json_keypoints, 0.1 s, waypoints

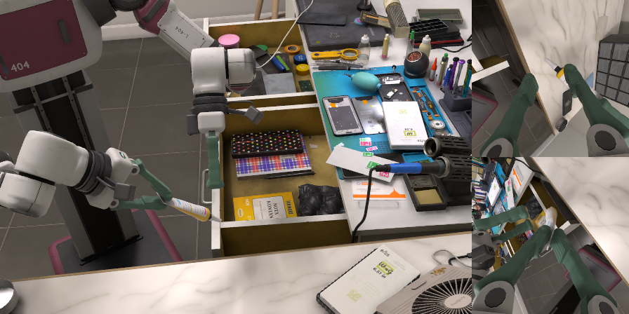R 527 77 346, 9 69 -72, 8 -73 -68, 3. L 500 189 307, 58 -31 -75, 71 -27 66, 40. Camera 1134 -56 963, -68 31 -67, 48 88 -7
{"right": {"points": [516.4, -4.9, 432.9, 526.2, 85.8, 354.0, 528.0, 69.2, 338.5]}, "left": {"points": [430.4, 226.2, 397.7, 521.3, 181.0, 327.1, 478.8, 197.1, 287.6]}}

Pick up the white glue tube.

{"right": {"points": [513.3, -7.9, 425.9, 522.3, 84.2, 349.0, 520.8, 70.3, 334.7]}, "left": {"points": [424.7, 234.1, 392.5, 512.5, 179.9, 324.3, 475.0, 203.7, 283.6]}}
